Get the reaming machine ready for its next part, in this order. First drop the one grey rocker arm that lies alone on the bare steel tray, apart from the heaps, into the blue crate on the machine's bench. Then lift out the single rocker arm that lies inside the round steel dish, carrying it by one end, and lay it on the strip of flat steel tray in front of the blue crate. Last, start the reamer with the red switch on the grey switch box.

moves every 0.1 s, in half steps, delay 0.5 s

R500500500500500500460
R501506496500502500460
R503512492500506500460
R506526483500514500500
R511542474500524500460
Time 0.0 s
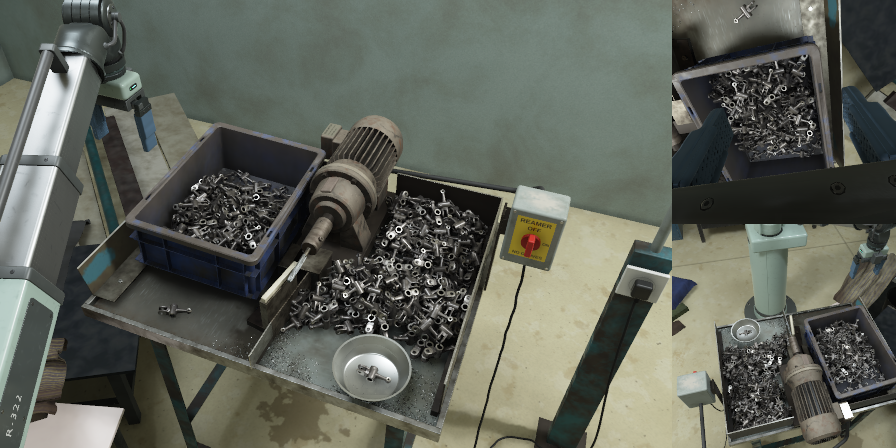C542 R402656474500600500407500537094e401607451

R513554467500530500465
R515560463500534500500
R516568459500536500500
R517574457500536500500
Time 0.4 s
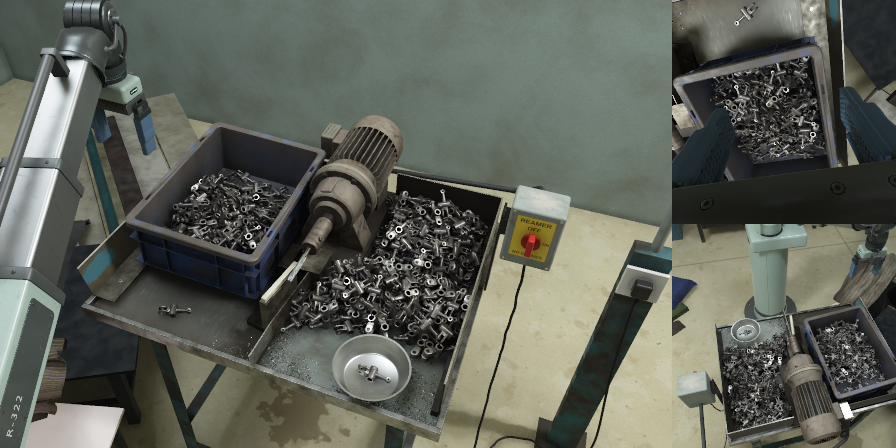C542 R402658473500600500409500541085e401608450

R517578457500536500500
R514578458500536500500
R512582464500534500500
R512590470500534500500
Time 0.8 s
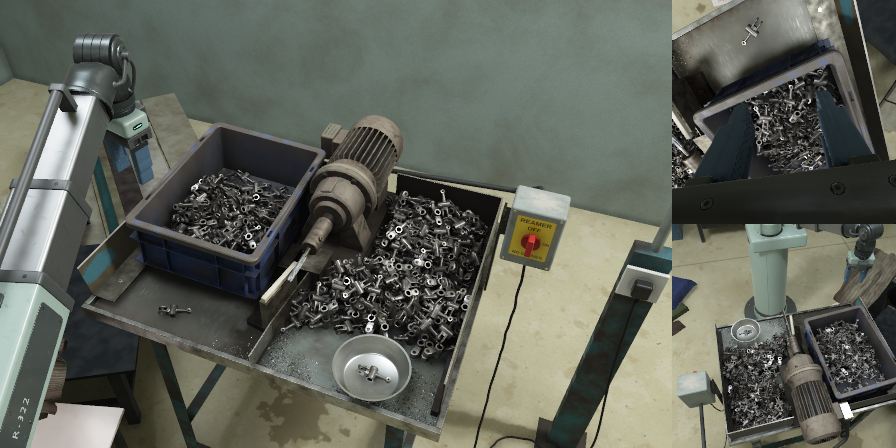C542 R405670465500600500421500561049e403619443

R510588478500536500500
R505580485500536500500
R503574491500536500500
R502572494500536500500
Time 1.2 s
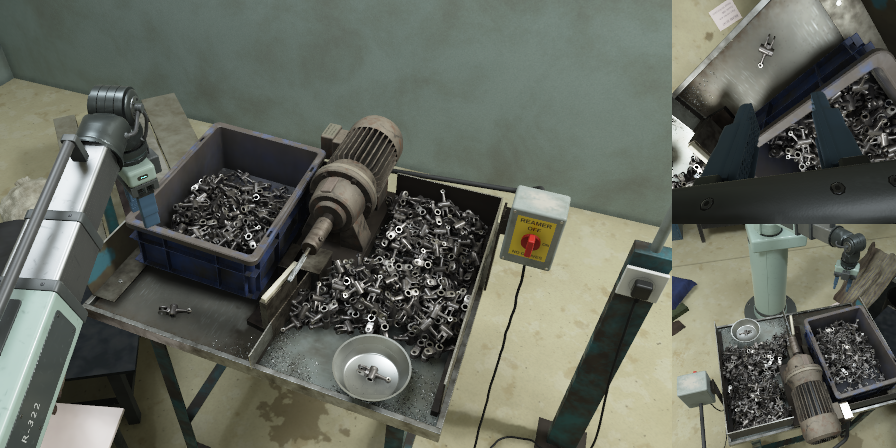C542 R409687456500600500441500580046e406634433

R501568496500534500500
R501564498500530500500
R501552498500524500500
R500534500501516498500
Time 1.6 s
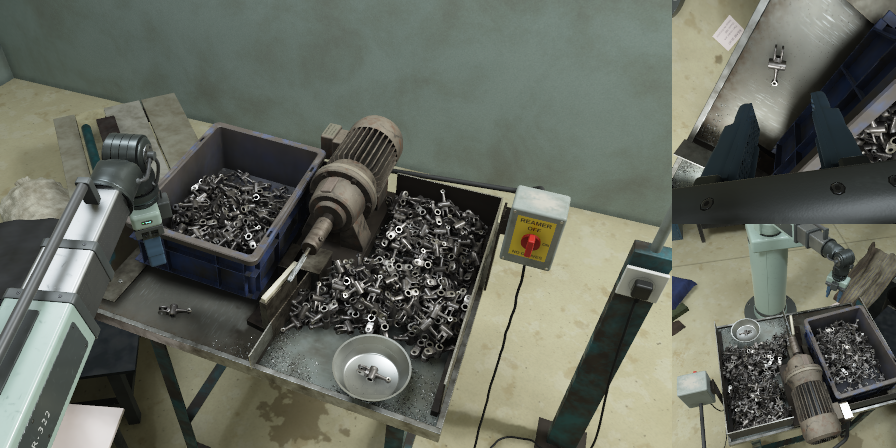C542 R410706452500600500464500593046e408650427

R500516500
R500506500500502500500
hold
hold
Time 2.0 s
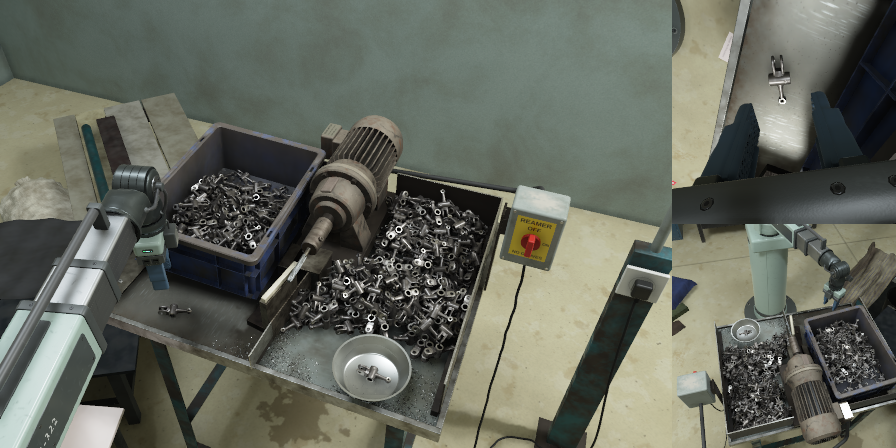C542 R411721451500600500489500599046e408664426

R501512498
R501528496
R504546495500502500500
R504558493
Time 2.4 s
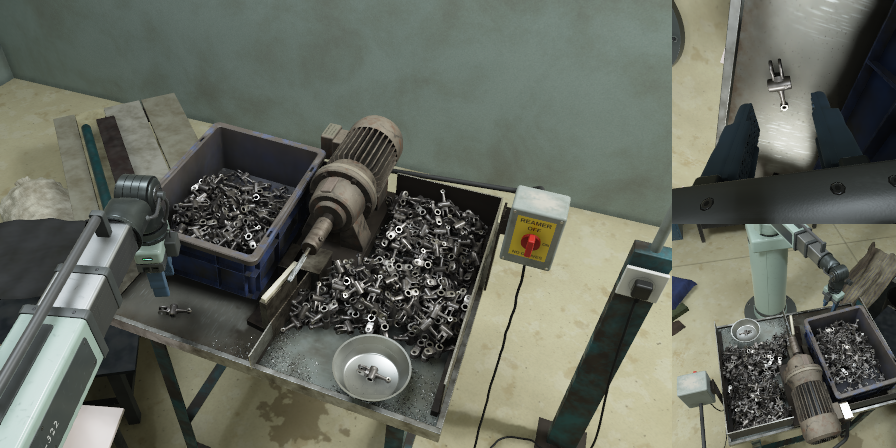C542 R411725451500600500494500600046e408668426

R502558494
R501552496
R501540498
R500530500
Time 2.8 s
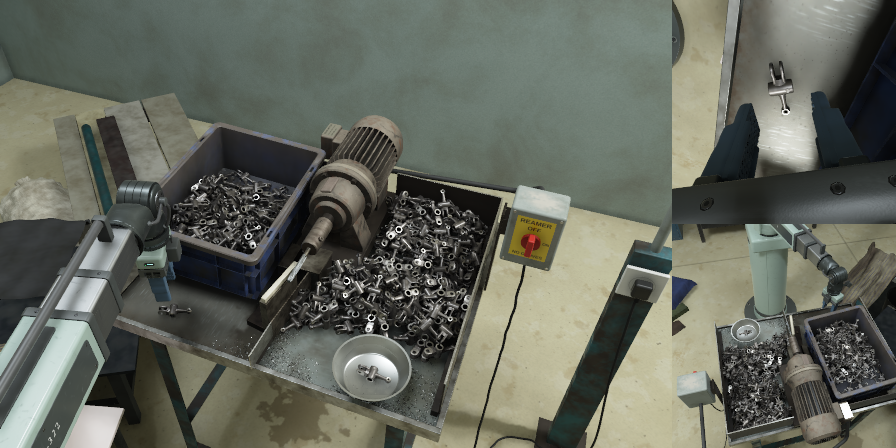C542 R411729450500600500494500600046e408670426

R500516500
hold
hold
R500500500500500500460
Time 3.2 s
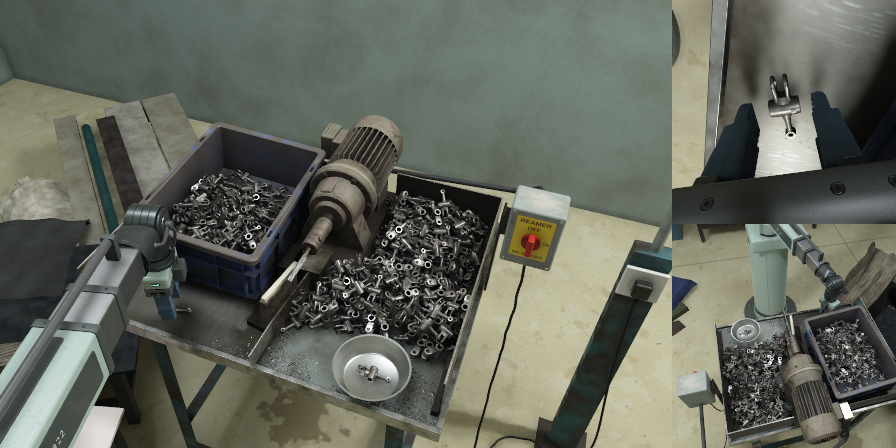C542 R412741449500600500495500600046e409681424

R500500500500500500460
R500500500500500500460
hold
R500500500500500500460
R500500500500500500467
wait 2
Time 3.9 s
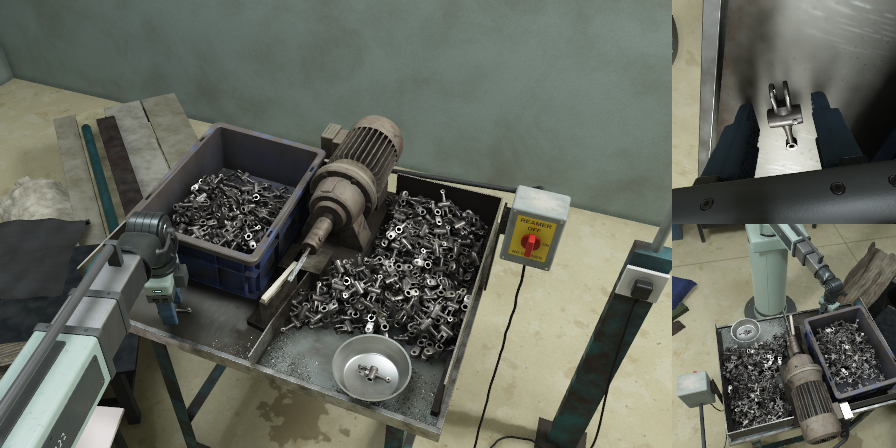C542 R412744449500600500495500600046e409684424

hold
hold
hold
hold
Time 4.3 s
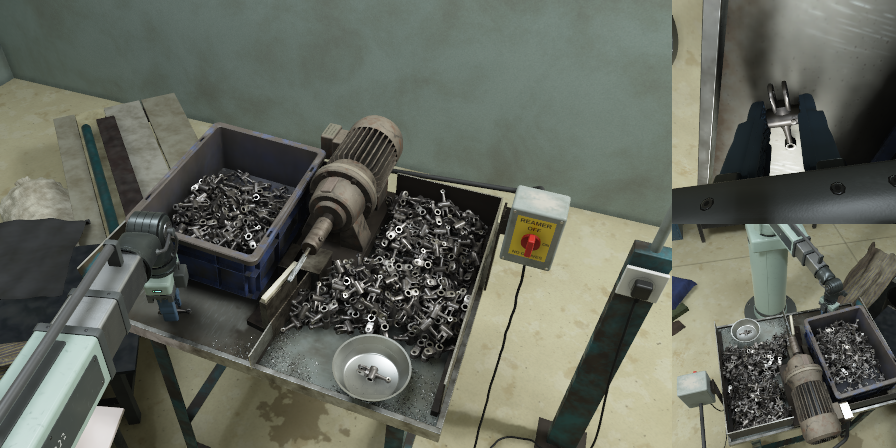C542 R412744449500600500495500600027e409684424

R500486500
R500468500
R500442500
R500416500
R500400500
R501394503
R503392505
R506394513
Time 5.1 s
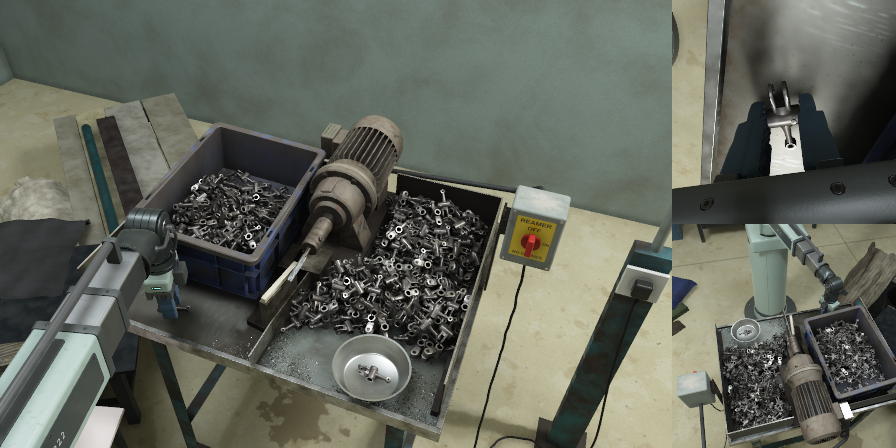C542 R412741449500600500495500600026e409682424

R518412540
R534438568
R544464589
R549486599
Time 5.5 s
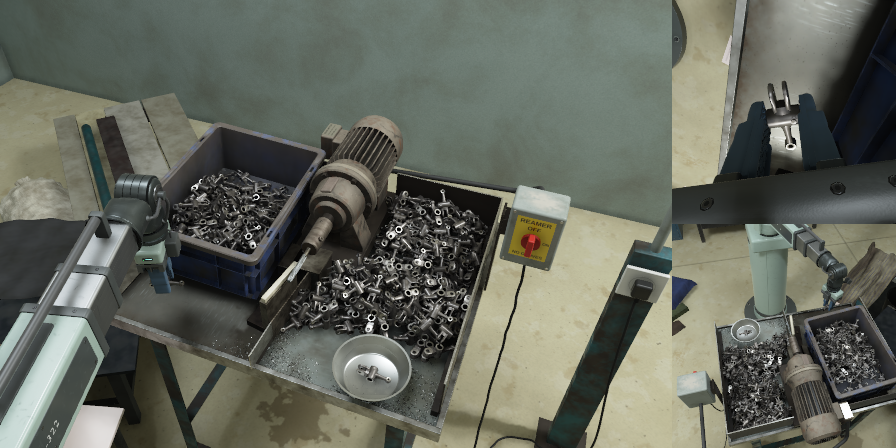C542 R412720449500600500495500600026e409664424

R547500598
R548506596
R540520583
R531536563
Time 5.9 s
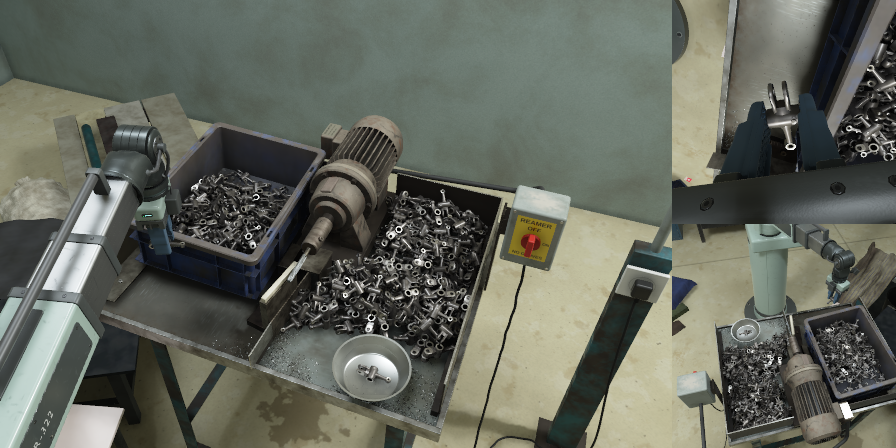C542 R416701457500600500495500600026e412648433

R520552541
R510556520
R504550508
R501536503
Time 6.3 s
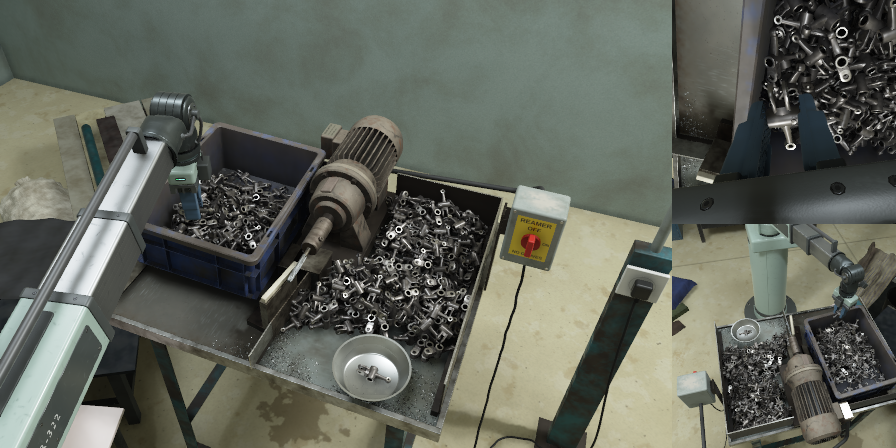C542 R426700479500600500495500600026e422646455

R500518500
hold
hold
R500498500500500500510
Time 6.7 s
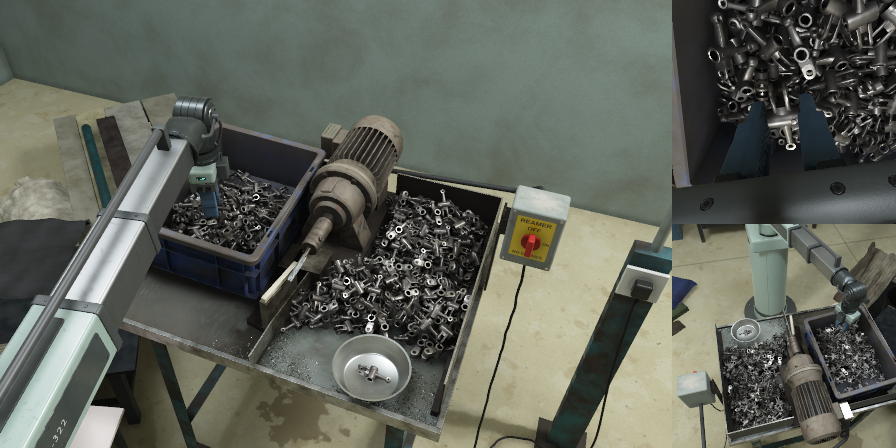C542 R431710489500600500495500600026e427655465

hold
R500500500
hold
hold
hold
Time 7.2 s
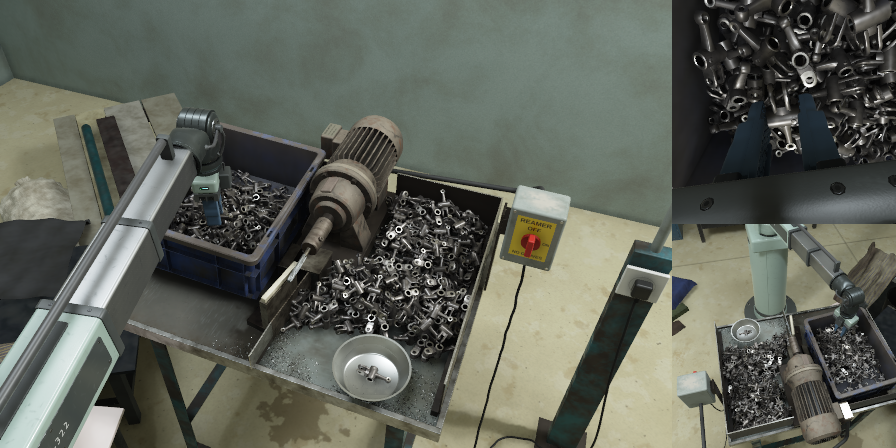C542 R431715489500600500495500600026e427659465

R500486500
R503470497500502500493
R513448487
R525434475500502500500
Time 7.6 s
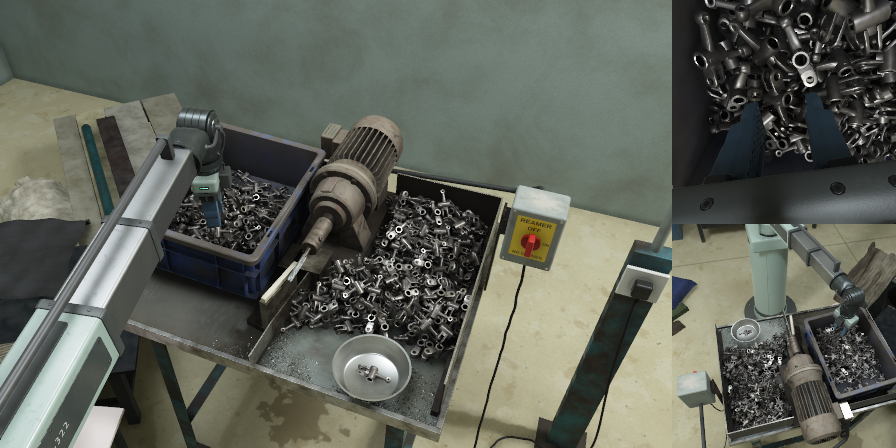C542 R431715489500600500495500600036e427659465

R548446453500506500500
R566472436500512500500
R577488427500512500500
R579496423500512500500
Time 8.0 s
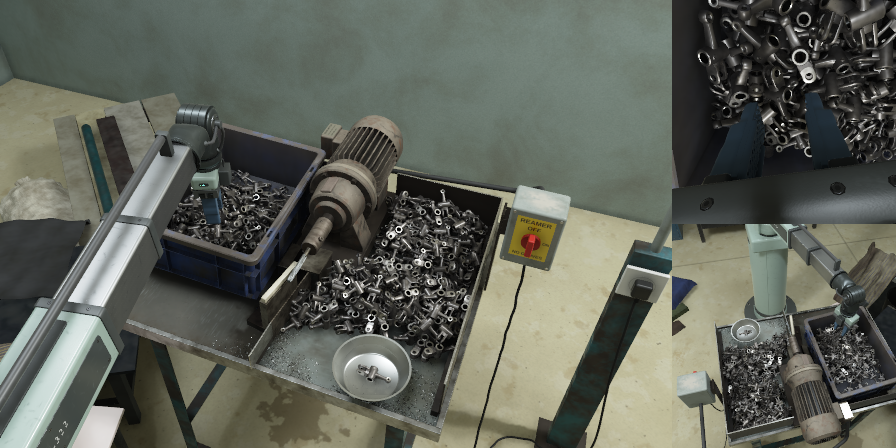C542 R432712489500600500495500600036e427656465

R579500421500512500500
R578502425498512499500
R581502422498512499500
R579500423500512500500
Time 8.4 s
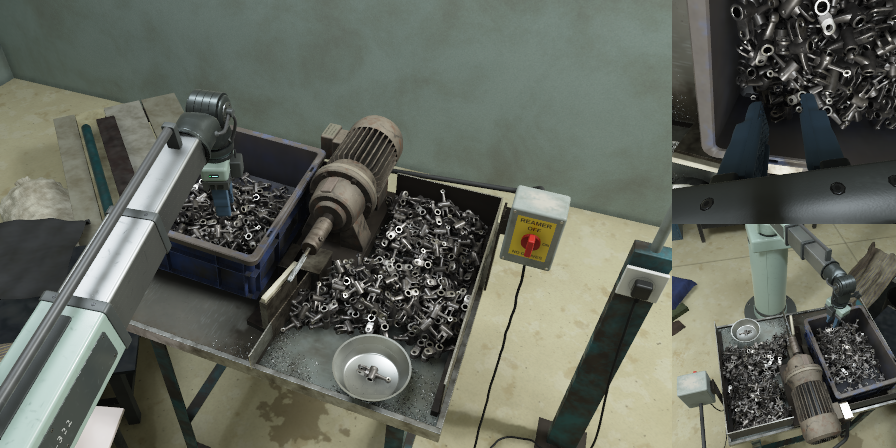C542 R442701479500600500501500600029e436647455

R581500422500512500500
R581500424499512497500
R578500425499512497500
R581500422500512500500
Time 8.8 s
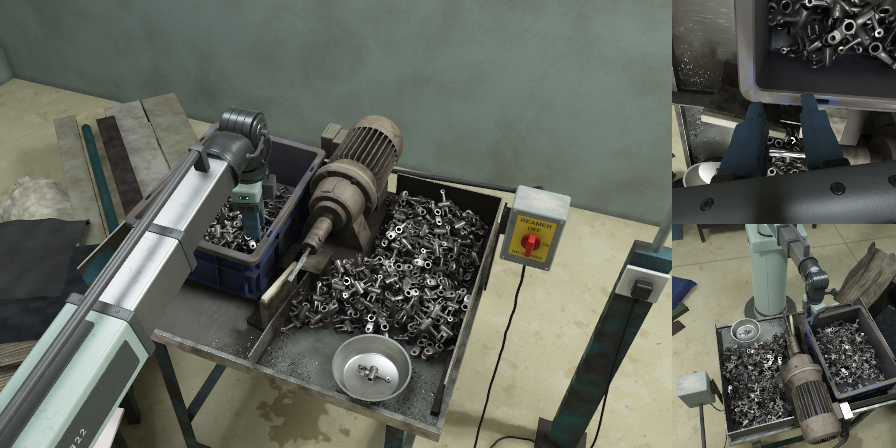C542 R459700462500600500510500600029e451647439

R578502425500512500500
R578504425500512500500
R577514427498512499500
R577528427499514497500
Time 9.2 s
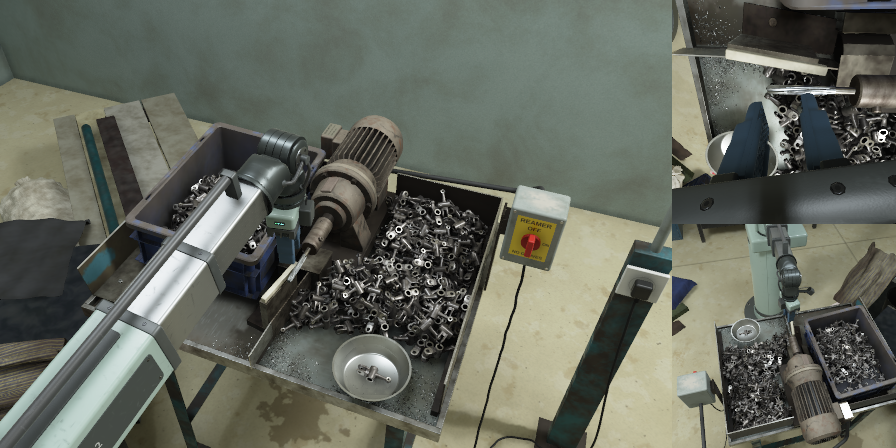C542 R477700445500600500519500598029e465647424

R566552436501512498500
R554572446500508500500
R537582466
R522582480
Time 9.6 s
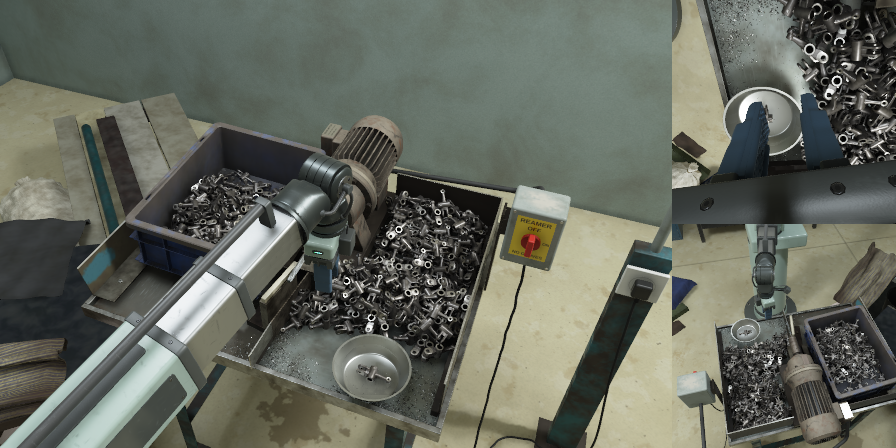C542 R494701428499600501528500596029e480647408

R509562492
R503538497
R500518500
R500504500
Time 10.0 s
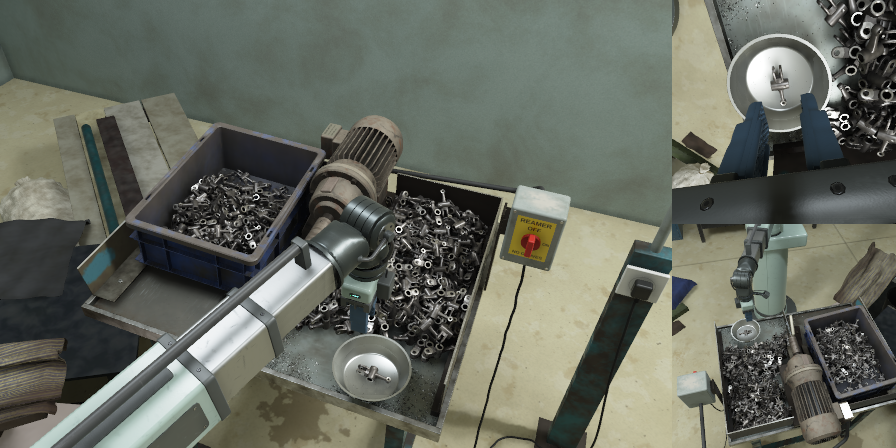C542 R509712414499600501536500593029e492657395

hold
hold
R493508502
R486520504
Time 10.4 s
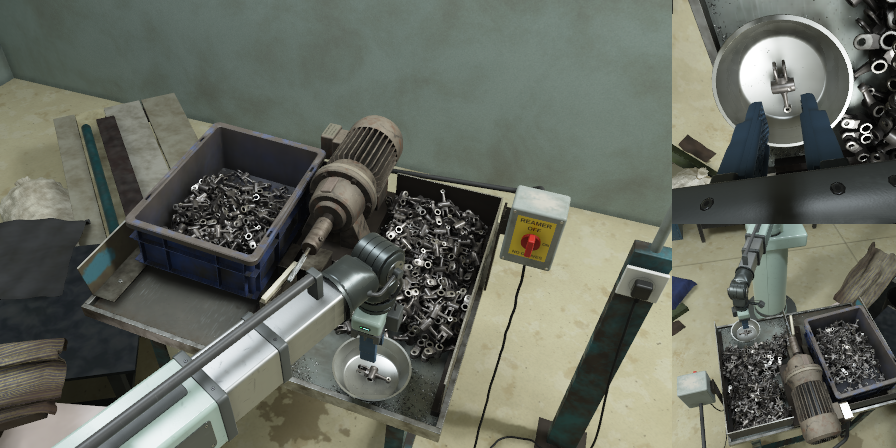C542 R512726411500600500536500593029e495669393

R479538506500502500500
R477550507
R481552506500502500500
R491546503
R497538501
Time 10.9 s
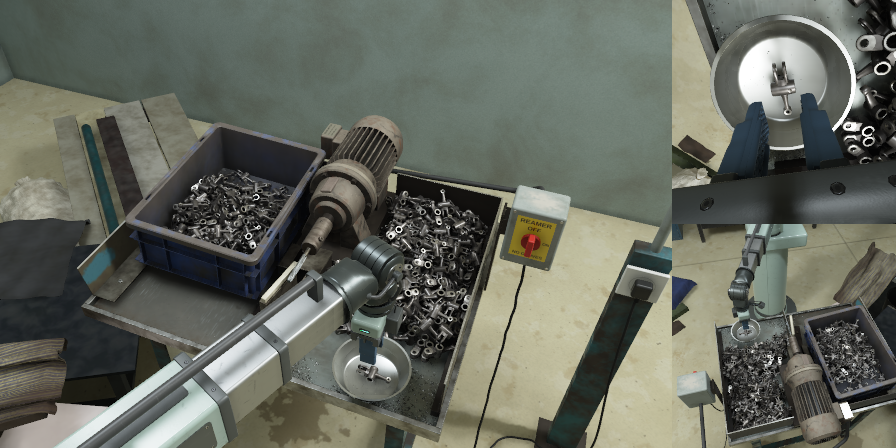C542 R511727411500600500536500593029e494670393

R500530500
R500516500
hold
hold
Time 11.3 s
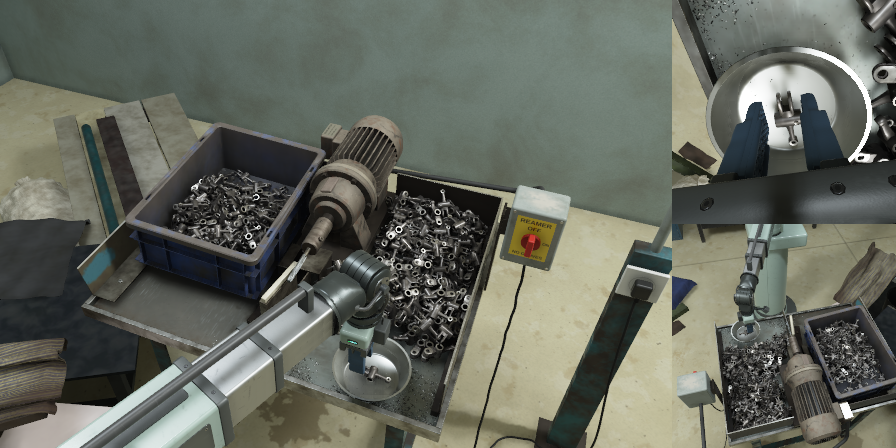C542 R507737413500600500537500593029e490678394

R500498500500500500470
hold
hold
hold
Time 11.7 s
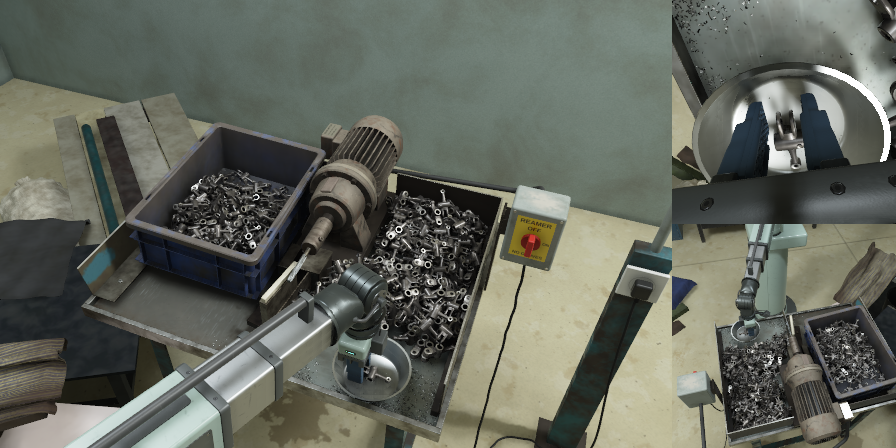C542 R507743413500600500537500593029e490684394

hold
hold
hold
hold
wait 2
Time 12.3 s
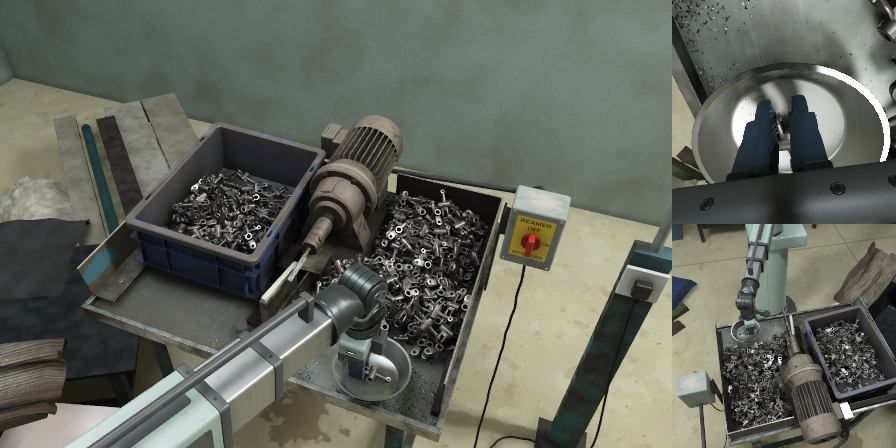C542 R507743413500600500537500593013e490683394

R500488500
R500472500
R500444500
R500420500
R495402503
R485400506
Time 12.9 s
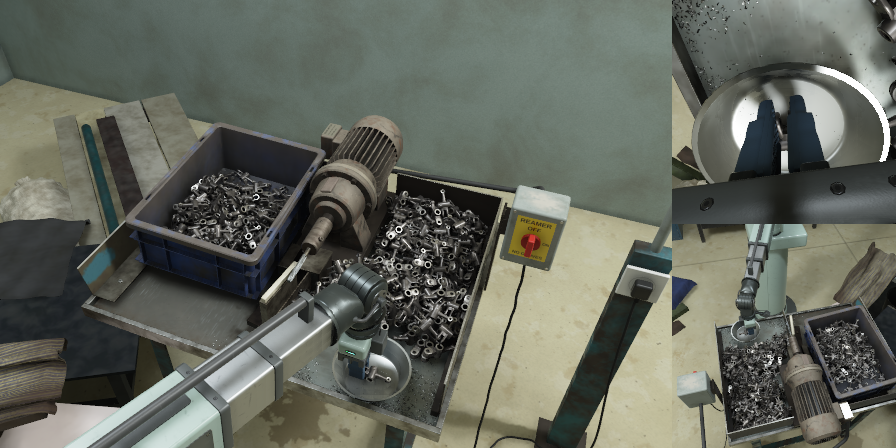C542 R507743413500600500537500593012e490683394

R462406513
R439422524
R418450531
R405474538
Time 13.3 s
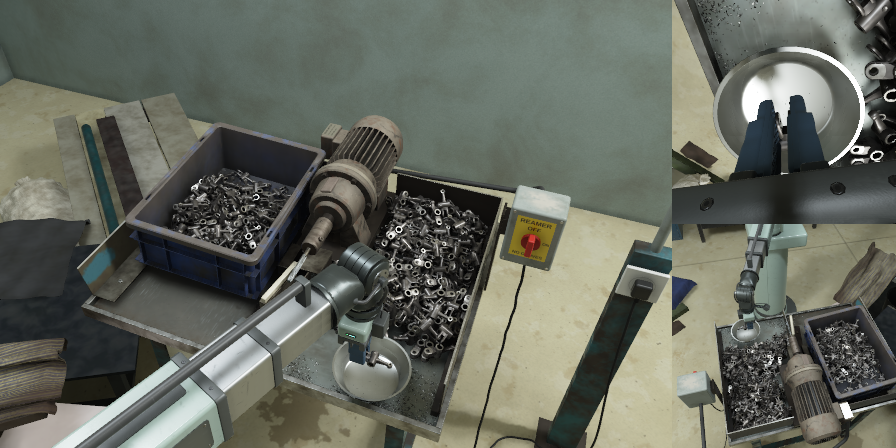C542 R506729413500600500537500593012e490674394

R399490538
R398498540
R398500540
R398500540
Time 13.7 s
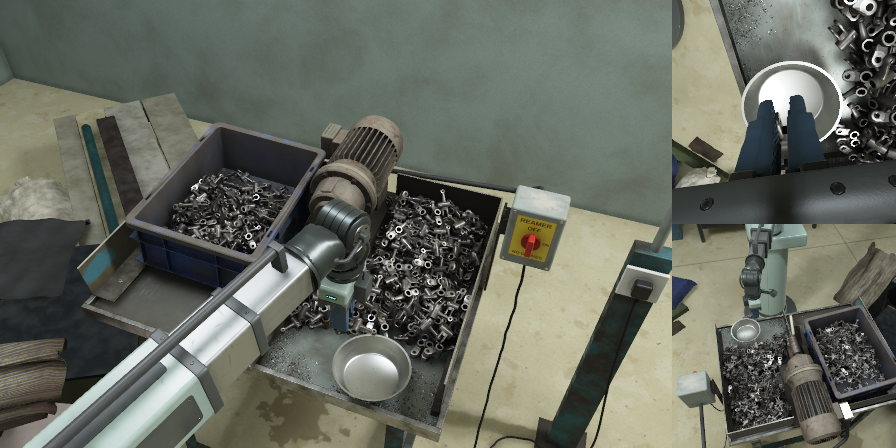C542 R497710417500600500538500593012e483657397

R398500540
R400500540
R398500540
R398500540
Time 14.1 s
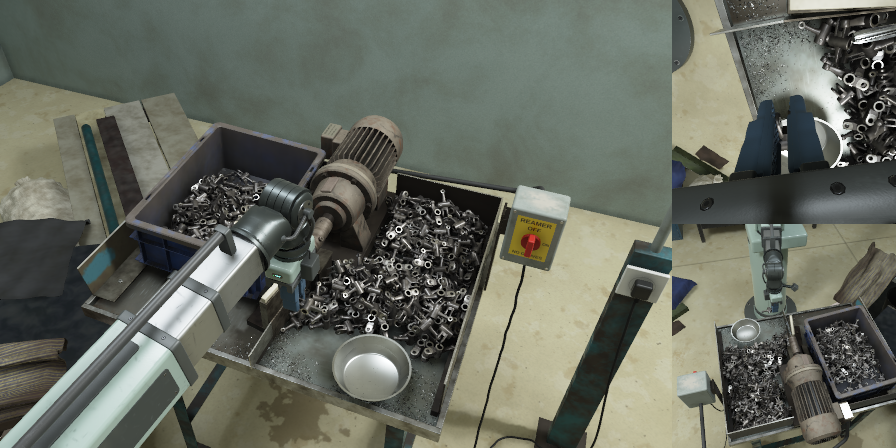C542 R475708425500600500537500593012e464654403

R398500540
R398502540
R398506540
R401514538
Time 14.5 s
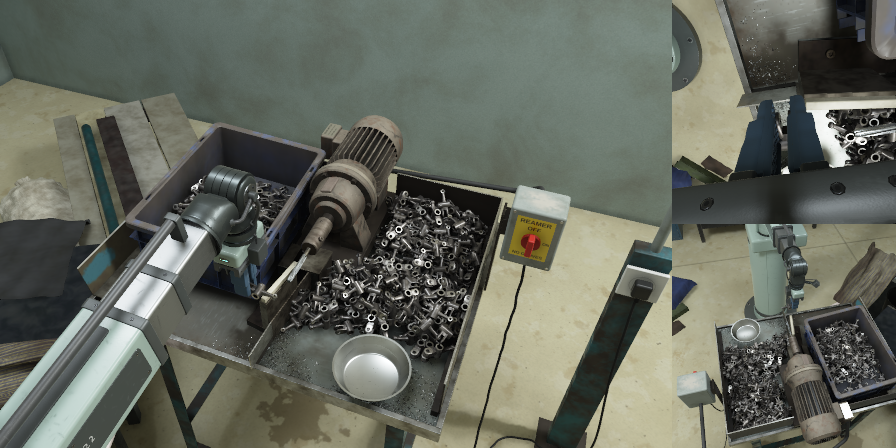C542 R452708434500600500537500593012e445654410

R410536535
R422560531
R452582518
R478596508
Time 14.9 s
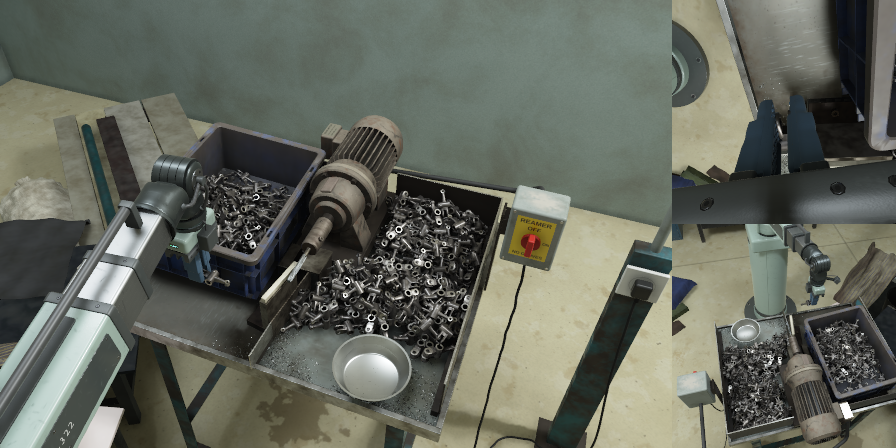C542 R430708443500600500537500593012e426654418

R493594502
R500582500
R500564500
R500544500
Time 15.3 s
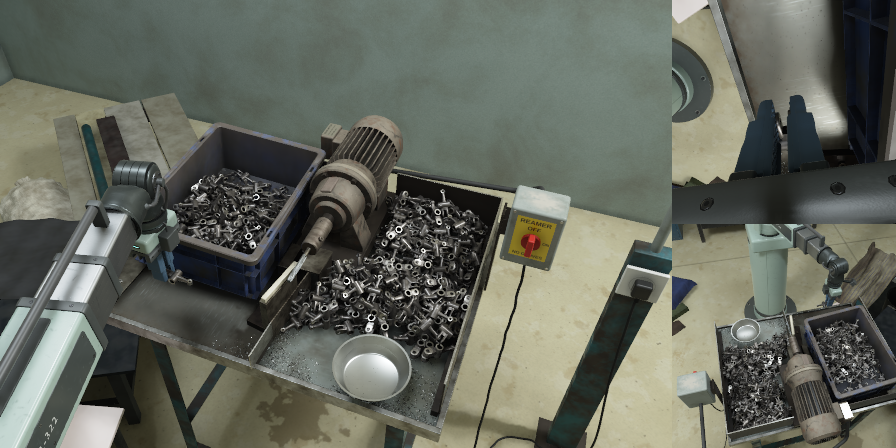C542 R411718450500600500537500593012e410661425

R500528500
R502522501
R500512500
hold
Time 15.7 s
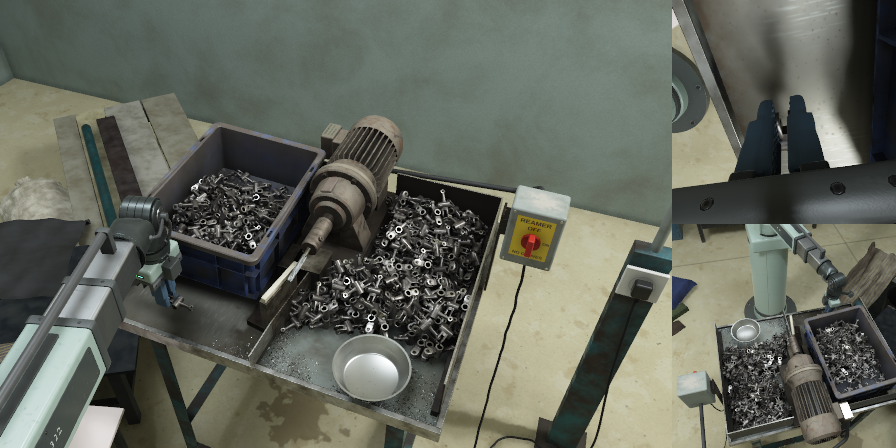C542 R410738450500600500538500593012e407677425

hold
R500502500500500500519
hold
hold
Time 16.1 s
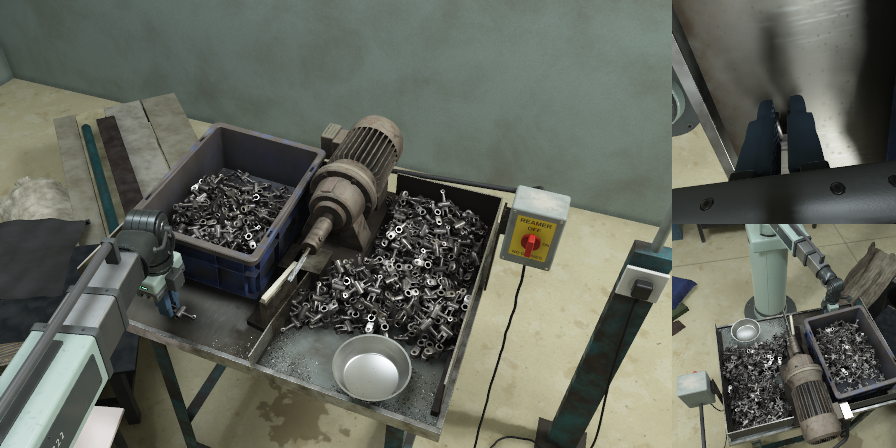C542 R410744450500600500538500593012e407684426

hold
hold
hold
hold
hold
